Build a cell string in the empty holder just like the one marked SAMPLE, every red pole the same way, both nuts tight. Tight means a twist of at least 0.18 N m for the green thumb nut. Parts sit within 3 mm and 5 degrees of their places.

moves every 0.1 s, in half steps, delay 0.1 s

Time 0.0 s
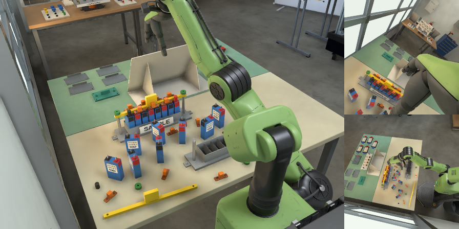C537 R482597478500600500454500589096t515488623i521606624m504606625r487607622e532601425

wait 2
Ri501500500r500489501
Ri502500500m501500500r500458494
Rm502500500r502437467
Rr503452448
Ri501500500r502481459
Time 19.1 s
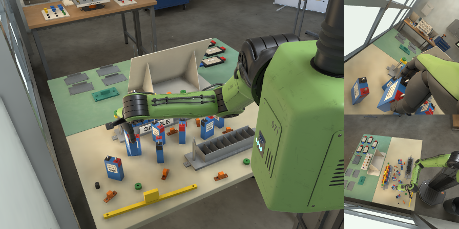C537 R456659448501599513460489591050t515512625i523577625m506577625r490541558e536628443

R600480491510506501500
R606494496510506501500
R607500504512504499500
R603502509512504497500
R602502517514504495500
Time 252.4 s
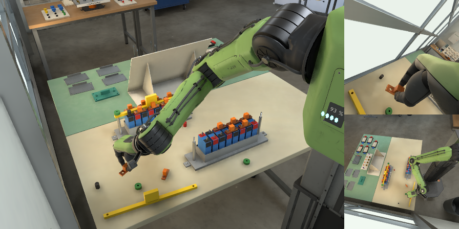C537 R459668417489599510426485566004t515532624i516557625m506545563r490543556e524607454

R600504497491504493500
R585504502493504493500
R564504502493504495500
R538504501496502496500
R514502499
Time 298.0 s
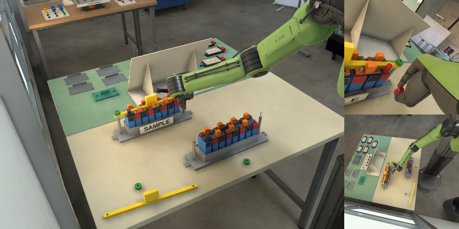C537 R504680518506598518531481593004t515532624i517557625m507545563r490543556e564615481

R498456476503474494500
R501486470499466494500
R501498470498462496500
R501502468498462496500
R503502466496462496500
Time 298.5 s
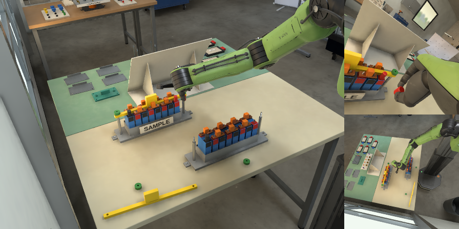C537 R504669512506597523506477597004t515532624i517557625m507545563r490543556e571611488

R505502465498462496500
R507500465498464496500
R509500465498464496500
R509502465498462496500
R511502465498462496500
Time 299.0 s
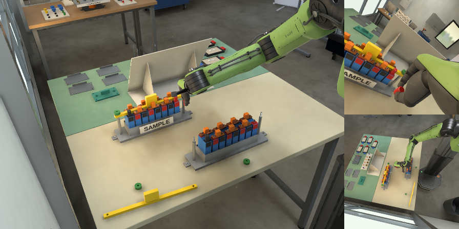C537 R505669503501598522472479594004t515532624i517557625m507545563r490543556e580608493

R515502463496464496500
R517502462496464496500
R519502462498462496500
R519502462495462494500
R521502462497464494500
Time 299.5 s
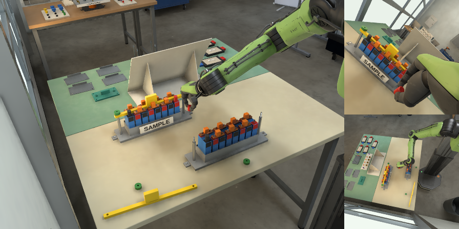C537 R509669494498598519440483579004t515532624i517557625m507545563r490543556e587601500

R522502460495464492500t503513496m500500499r500501500
R522502460495464492500
R525502462495464492500
R527502461495464492500
R527502461495464492500
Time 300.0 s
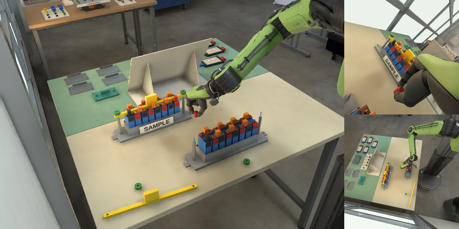C537 R515669484498599515417490554004t516532624i517557625m507545562r490543556e590592506

R526502459497464490500
R528502459497464490500
R531500461495464490500
R533500463495464490500
R533500463497462490500
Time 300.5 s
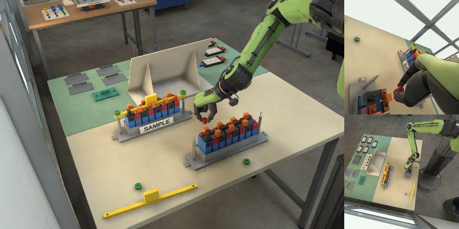C537 R522669473502599512403499523004t516532624i517557625m507545562r490543556e589583509

R533502465497464490500
R535500465495464490500
R535500465495464490500
R535500467495464490500
R533500471497468490500
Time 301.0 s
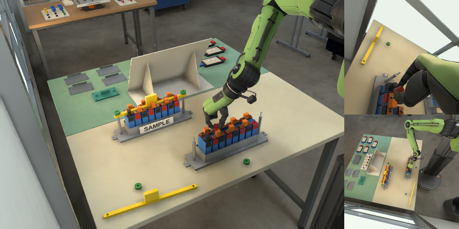C537 R531669464507599511401508489004t516532624i517557625m507545562r490543556e585575512

R528498477497472492500
R519498484497482494500
R507500491
R502500498
hold
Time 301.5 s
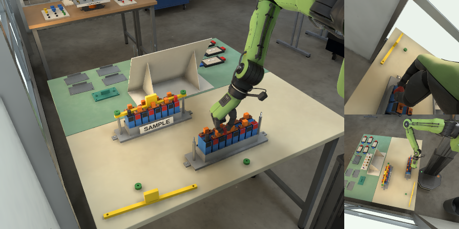C537 R538669458510599510406513469004t516532624i517557625m507545562r490543556e581570512

hold
B500500496
B500500485
B500500468
B500500453
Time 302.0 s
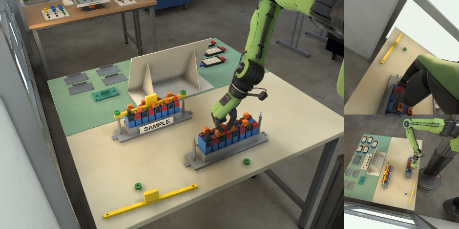C537 R539669460511599510405513470004t516532624i517557625m507545562r490543556e583570513

B500500441
R502502502 B499500433
B499500429
B500500430
B500500436
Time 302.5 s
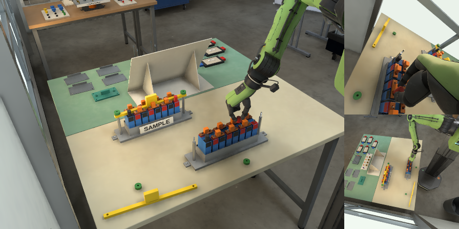C537 R555669477513599507401513492004t516532624i517557625m507545562r490543556e610570519

B500500446
B500500459
B500500474
R498498498
hold
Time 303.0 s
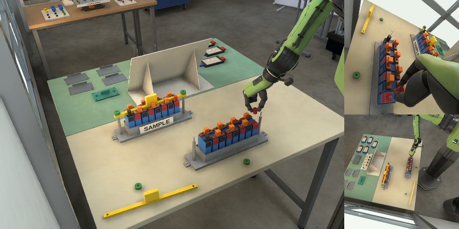C537 R571669488513599505401513510004t516532624i517557625m507545562r490543556e633570519

hold
hold
hold
R502500500500502500500
R502502500500510502500
